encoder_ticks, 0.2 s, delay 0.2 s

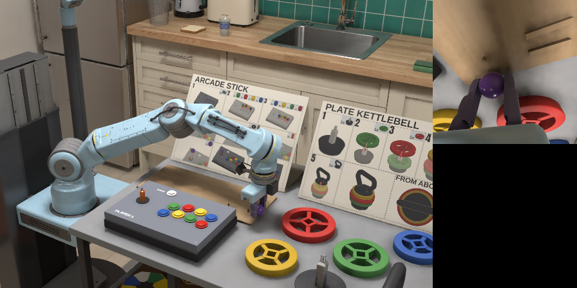R joints 154 -62 119 50 17 107 -43, 725 72 28, 0 0 -100, 13 99 0, 32. Torso joints 322. Camera 1314 -1195 912, -45 77 -44, 86 51 1
3796,1342,3404,2623,2237,3261,1562,32,322

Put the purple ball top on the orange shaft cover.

3764,1444,3422,2756,2179,3218,1367,24,322
